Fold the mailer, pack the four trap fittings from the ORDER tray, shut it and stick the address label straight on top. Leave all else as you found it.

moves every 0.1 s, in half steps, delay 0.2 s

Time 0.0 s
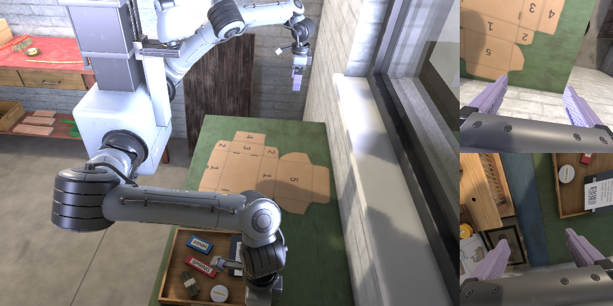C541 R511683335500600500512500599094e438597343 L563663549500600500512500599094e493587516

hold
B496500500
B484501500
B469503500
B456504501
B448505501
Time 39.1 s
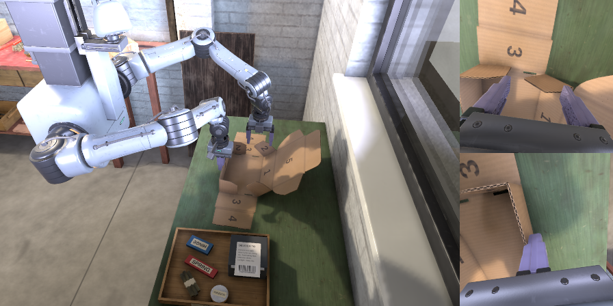C541 R487732498501600500402501520000e460632435 L527723528502600499598498480084e470629571

L457524508
L466524505
L478528503
L490530501
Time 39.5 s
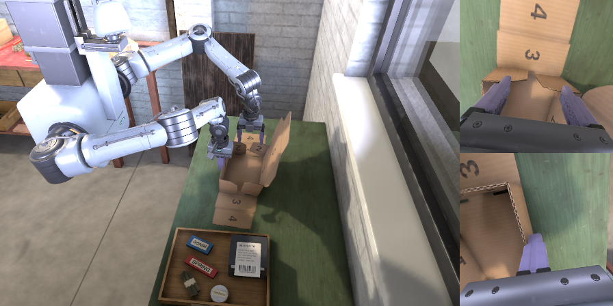C541 R487732498501600500402501520000e460632435 L518724530503600499598497480084e467629579

hold
L492530501
hold
hold
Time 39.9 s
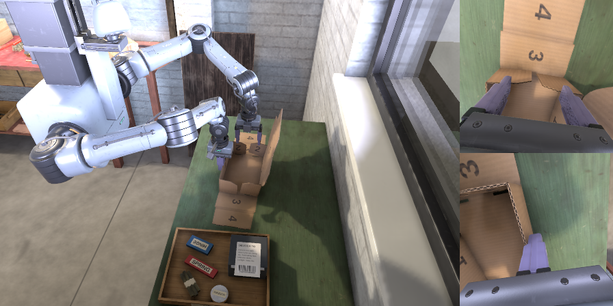C541 R487732498501600500402501520000e460632435 L517725530503600499598497480083e466630580

L488530502501500510495
L486530502501500510488
L482528502
R491516495 L482528502
R472496484
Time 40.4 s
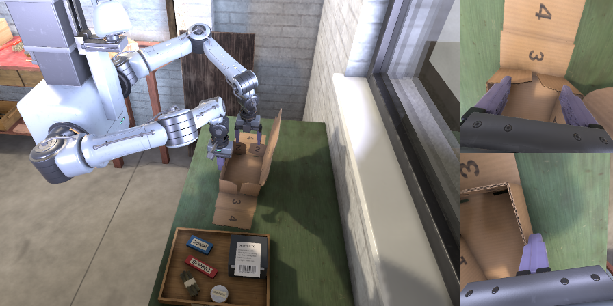C541 R487732498501600500402501520000e460632435 L516725530504600499598496481082e466630581

R455474468498494502500e501468462
R448478445500474502500e500460441
R454492428500452502500
R466506414500442502500
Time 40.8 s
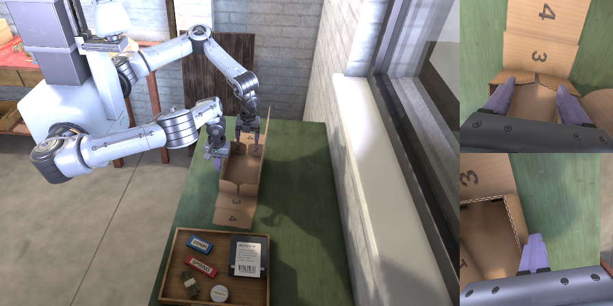C541 R483730494500600500402500518000e461629431 L515726530501600499598499480070e467630580

R482508410500442502500
R495510406500442500500
R506512408500442500500e485476437
R518514411498442500500
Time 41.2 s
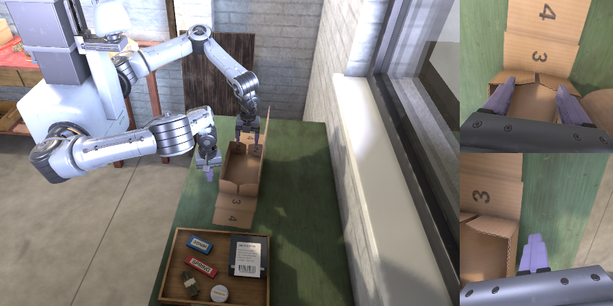C541 R476729477500600500402500479000e460622414 L515726530500600499598500480070e467630580

R529516415498442502500
R539518418500440502500e489502451
R543518419500440500500e492524439
R543520419500440500500e494536442
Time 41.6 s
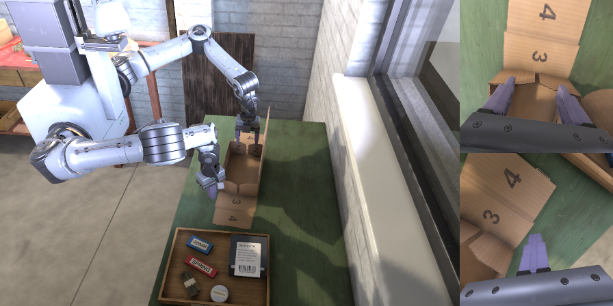C541 R480732457500600500421499438000e457618402 L515726530500600499598500480070e467630580

R544520421500442500500e493538447
R544520421500442500500e491540451
R540520426500444500500e490532459
R524526456500464500500e497534476
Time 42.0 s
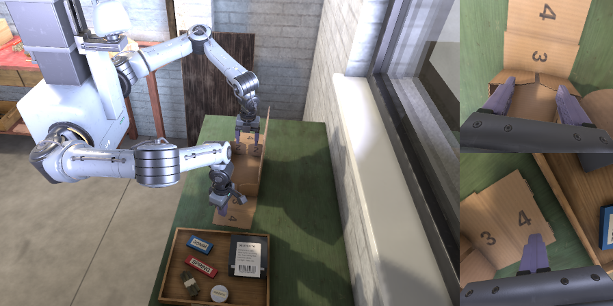C541 R491736440500600500456500410000e455625389 L515726530500600499598500480070e467630580

R507532489e506534497
R499528504
R497518506
R497510510
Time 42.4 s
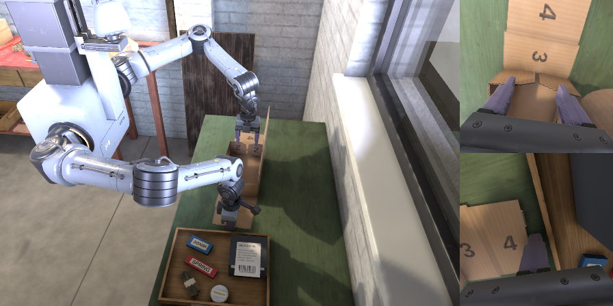C541 R497741430499600500481500402000e454632383 L515726530500600499598500480070e467630580

R500502516
R500494514
R500486514
R500478514
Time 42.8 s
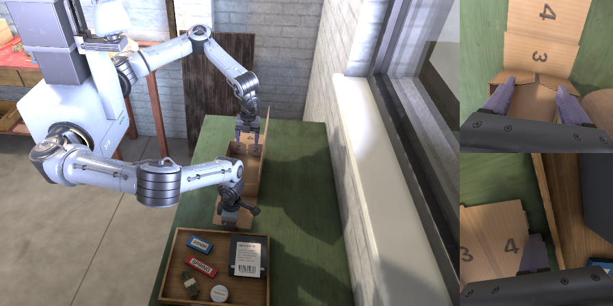C541 R497744431499600499481499402000e455634385 L515726530500600499598500480070e467630580

R500472516
R501464522
R502460526
R505460534
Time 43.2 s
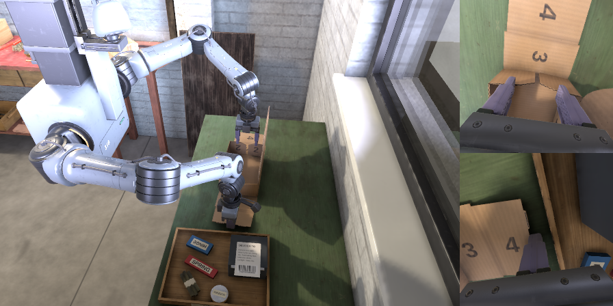C541 R497739432499600498481498402000e455632385 L515726530500600500598500480070e467630580

R506464544
R508474561
R513488577
R515504591
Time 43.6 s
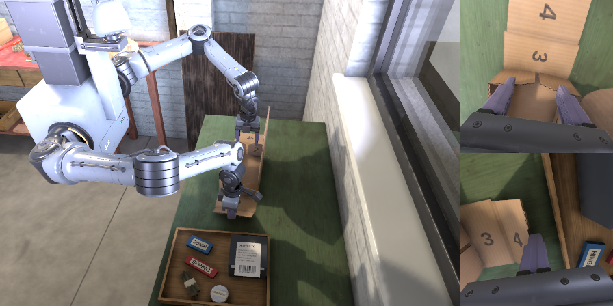C541 R498730436499600498481498402000e455627388 L515726530500600500598500480070e467630580

R511508581
R504524544e512512541
R496540499500500500530
R488544457
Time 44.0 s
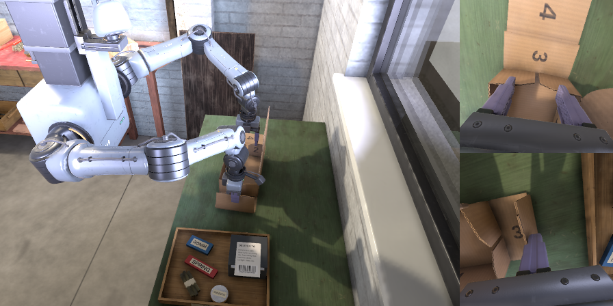C541 R501729453499600500481499402000e459628401 L515726530500600499598500480070e467630580

R483540438500500500540
R486538439500500500540
R488532453500500500540
R492520475500500500536
